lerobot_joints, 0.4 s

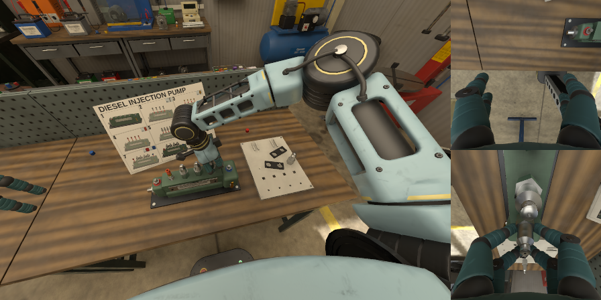R joints 111 7 -120 95 106 -80 75, 426 -48 138, 2 -30 -95, 100 6 0, 20, tips 19 -19 130, 19 18 131, -19 4 130, -19 -5 130. L joints 119 97 -90 124 -76 116 -59, 316 398 306, 0 0 -100, 0 -100 0, 112, tips 19 66 131, 19 -66 131, -19 -66 131, -19 66 131. Torso joints 783. Base. Head -13 52. Camera 127 -15 597, 60 -14 -78, -22 -98 0
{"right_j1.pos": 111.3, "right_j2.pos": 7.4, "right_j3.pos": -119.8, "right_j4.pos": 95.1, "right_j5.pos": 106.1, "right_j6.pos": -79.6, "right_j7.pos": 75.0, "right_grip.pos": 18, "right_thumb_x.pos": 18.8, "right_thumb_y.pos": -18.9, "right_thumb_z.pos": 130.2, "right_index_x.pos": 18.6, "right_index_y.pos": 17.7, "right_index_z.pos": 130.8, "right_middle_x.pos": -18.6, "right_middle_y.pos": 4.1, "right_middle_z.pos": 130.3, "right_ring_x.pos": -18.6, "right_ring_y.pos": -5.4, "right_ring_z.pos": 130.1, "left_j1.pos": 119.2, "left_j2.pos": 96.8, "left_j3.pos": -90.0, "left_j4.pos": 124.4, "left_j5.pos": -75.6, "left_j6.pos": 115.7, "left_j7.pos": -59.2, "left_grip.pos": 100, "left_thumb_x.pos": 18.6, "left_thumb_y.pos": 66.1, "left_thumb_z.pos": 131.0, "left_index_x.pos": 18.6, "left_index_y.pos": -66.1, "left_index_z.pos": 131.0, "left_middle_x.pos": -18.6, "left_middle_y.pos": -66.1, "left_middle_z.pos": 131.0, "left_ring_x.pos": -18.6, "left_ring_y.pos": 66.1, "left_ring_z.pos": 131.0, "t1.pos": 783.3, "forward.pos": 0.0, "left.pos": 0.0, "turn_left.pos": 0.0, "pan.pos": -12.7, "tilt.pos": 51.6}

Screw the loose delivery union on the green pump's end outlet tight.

{"right_j1.pos": 110.9, "right_j2.pos": 6.6, "right_j3.pos": -120.7, "right_j4.pos": 90.4, "right_j5.pos": 114.1, "right_j6.pos": -81.0, "right_j7.pos": 93.1, "right_grip.pos": 5, "right_thumb_x.pos": 18.8, "right_thumb_y.pos": 4.2, "right_thumb_z.pos": 119.7, "right_index_x.pos": 18.6, "right_index_y.pos": -17.4, "right_index_z.pos": 111.1, "right_middle_x.pos": -18.6, "right_middle_y.pos": -26.9, "right_middle_z.pos": 107.2, "right_ring_x.pos": -18.6, "right_ring_y.pos": 24.6, "right_ring_z.pos": 107.8, "left_j1.pos": 119.3, "left_j2.pos": 96.7, "left_j3.pos": -89.9, "left_j4.pos": 124.2, "left_j5.pos": -75.5, "left_j6.pos": 115.9, "left_j7.pos": -59.2, "left_grip.pos": 100, "left_thumb_x.pos": 18.6, "left_thumb_y.pos": 66.1, "left_thumb_z.pos": 131.0, "left_index_x.pos": 18.6, "left_index_y.pos": -66.1, "left_index_z.pos": 131.0, "left_middle_x.pos": -18.6, "left_middle_y.pos": -66.1, "left_middle_z.pos": 131.0, "left_ring_x.pos": -18.6, "left_ring_y.pos": 66.1, "left_ring_z.pos": 131.0, "t1.pos": 781.9, "forward.pos": 0.0, "left.pos": 0.0, "turn_left.pos": 0.0, "pan.pos": -12.7, "tilt.pos": 51.6}
